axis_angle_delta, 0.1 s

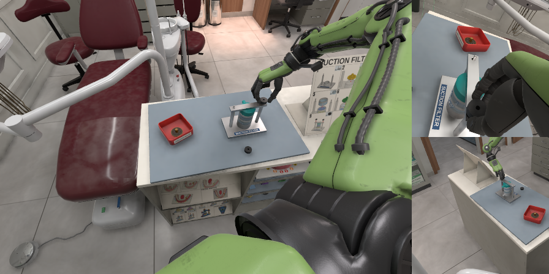R 440 -490 155, -13 11 -98, 61 79 1, 24, tips 15 26 124, 24 65 125, 6 65 125, -10 43 56. Base. Camera 113 -38 620, 50 -30 -81, -52 -86 0

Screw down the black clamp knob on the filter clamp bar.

position: -0.1 0.1 0.1; rotation: -0.20 -0.20 0.96 18.2; gripper: 3.3; thumb: -0.1 -0.4 0.0; index: 0.0 0.6 0.0; middle: 0.0 0.6 0.0; ring: 0.0 -0.1 0.2
base: 0.0 0.0 0.0
